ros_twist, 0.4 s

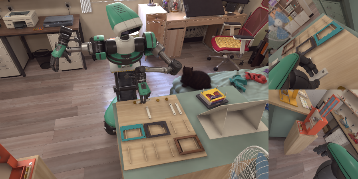R 327 -450 309, 0 0 -100, 76 -65 0, 96, tips 15 -12 123, 21 106 124, 4 106 125, -13 107 122, -28 104 102. L 512 52 73, 1 0 -100, -100 -9 -1, 12, tips 15 -34 124, 24 -61 125, 6 -60 125, -10 -41 58, -21 -41 52. Base. Camera 1336 -154 925, -74 13 -66, 18 98 0

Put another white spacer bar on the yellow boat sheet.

right_twist: {linear: {x: 0.000, y: 0.000, z: 0.000}, angular: {x: 0.00, y: 0.00, z: 0.00}}
right_gripper: {position: 0.096}
right_thumb: {thumb_x: 0.000, thumb_y: 0.000, thumb_z: 0.000}
right_index: {index_x: 0.000, index_y: 0.000, index_z: 0.000}
right_middle: {middle_x: 0.000, middle_y: 0.000, middle_z: 0.000}
right_ring: {ring_x: 0.000, ring_y: 0.000, ring_z: 0.000}
right_little: {little_x: 0.000, little_y: 0.000, little_z: 0.000}
left_twist: {linear: {x: 0.077, y: 0.253, z: 0.061}, angular: {x: 0.00, y: 0.01, z: 0.53}}
left_gripper: {position: 0.000}
left_thumb: {thumb_x: 0.000, thumb_y: 0.000, thumb_z: 0.000}
left_index: {index_x: 0.000, index_y: 0.000, index_z: 0.000}
left_middle: {middle_x: 0.000, middle_y: 0.000, middle_z: 0.000}
left_ring: {ring_x: -0.002, ring_y: -0.006, ring_z: -0.005}
left_little: {little_x: 0.000, little_y: 0.000, little_z: 0.000}
cmd_vel: {linear: {x: 0.000, y: 0.000}, angular: {z: 0.000}}
